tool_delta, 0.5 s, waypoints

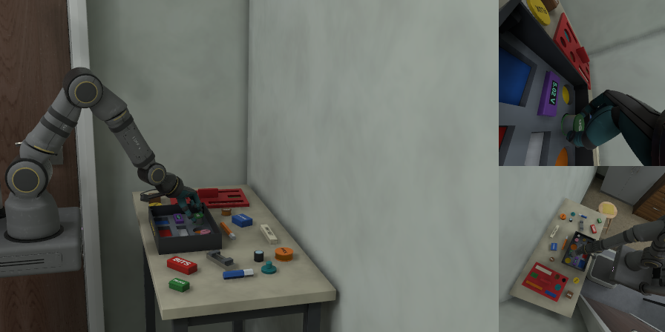R -147 665 1769, 44 89 -7, 43 -14 89, 15, tips 13 20 104, 12 58 105, 5 38 53. Base. Camera 703, 0 28 96, 100 -1 0

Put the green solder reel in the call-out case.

R504502509514499494485t500510498i501489497m500500501
